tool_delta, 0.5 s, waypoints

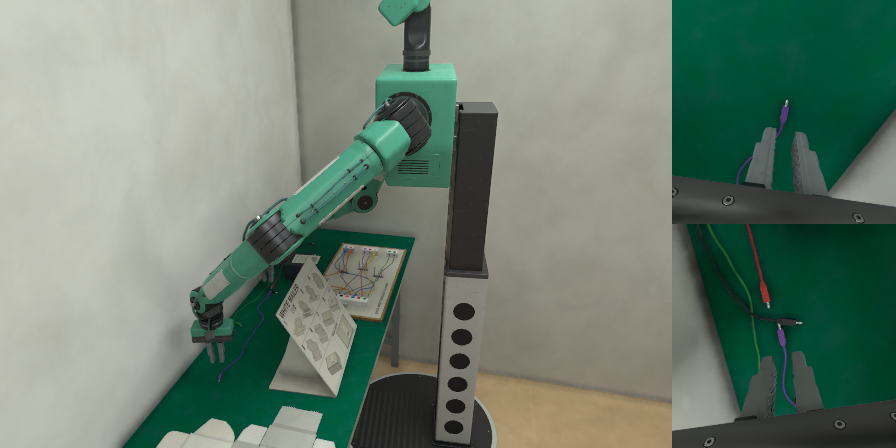R -279 926 1596, 1 100 1, 97 0 -24, 16. L -370 928 1150, 0 100 1, -100 0 -2, 16. Base. Camera 990, -1 41 91, 100 3 0

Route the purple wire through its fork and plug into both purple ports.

R499499521500500500500 L502501519500500500500 B500500500
